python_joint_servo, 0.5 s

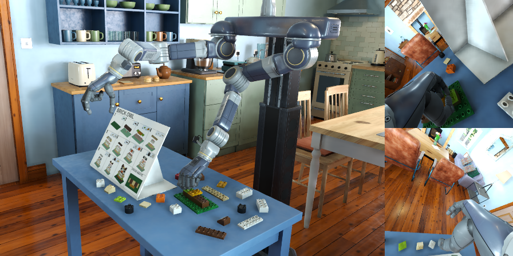R joints 17 86 -81 51 50 -74 59, 709 -168 342, 0 0 -100, 92 -38 0, 60, tips 15 10 124, 24 84 125, 6 84 125, -10 40 67, -21 39 60. L joints -76 63 131 80 -12 -23 -71, 449 26 29, 1 -1 -100, -100 7 -1, 0, tips 17 -39 104, 19 -55 105, 6 -44 74, -10 -40 67, -22 -39 60. Torso joints 667. Base. Camera 1239 975 641, -62 -73 -28, -77 64 3
right.servo_j([0.301, 1.499, -1.412, 0.896, 0.866, -1.294, 1.034])
right.gripper.move(0.060)
right.move_thumb(0.015, 0.010, 0.124)
right.move_index(0.024, 0.084, 0.125)
right.move_middle(0.006, 0.084, 0.125)
right.move_ring(-0.010, 0.040, 0.067)
right.move_little(-0.021, 0.039, 0.060)
left.servo_j([-1.334, 1.105, 2.290, 1.401, -0.218, -0.396, -1.240])
left.gripper.move(0.000)
left.move_thumb(0.017, -0.039, 0.104)
left.move_index(0.019, -0.055, 0.105)
left.move_middle(0.006, -0.044, 0.074)
left.move_ring(-0.010, -0.040, 0.067)
left.move_little(-0.022, -0.039, 0.060)
torso.move(0.667)
base.move(0.000, 0.000, 0.000)

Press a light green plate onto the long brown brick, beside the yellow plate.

right.servo_j([0.294, 1.501, -1.410, 0.881, 0.869, -1.291, 1.026])
right.move_index(0.024, 0.085, 0.125)
left.servo_j([-1.320, 1.077, 2.299, 1.351, -0.220, -0.370, -1.239])
left.move_thumb(0.019, -0.053, 0.097)
left.move_index(0.022, -0.044, 0.100)
left.move_middle(0.007, -0.044, 0.069)
left.move_ring(-0.010, -0.040, 0.061)
left.move_little(-0.020, -0.039, 0.055)
torso.move(0.665)
